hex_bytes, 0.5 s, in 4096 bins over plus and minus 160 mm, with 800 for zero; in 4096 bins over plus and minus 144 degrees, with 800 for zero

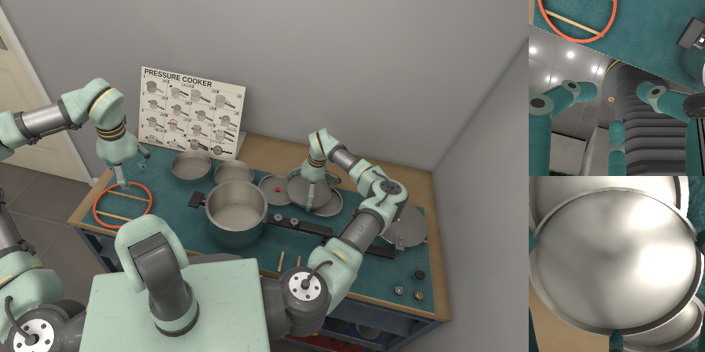R 229 927 730, 0 100 0, -92 1 -40, 142, tips 0 -88 143, 75 43 144, -75 42 144. L -311 674 552, 0 100 0, 78 0 62, 46, tips 0 31 147, 27 -15 147, -27 -15 146. Base. Camera 976, 5 76 64, 100 -7 0

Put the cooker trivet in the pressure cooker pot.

6869027FF7FE8007C00008008008008008008008008008008007FB7FF800800800AE280080080080080080080080080086C8BF7BD
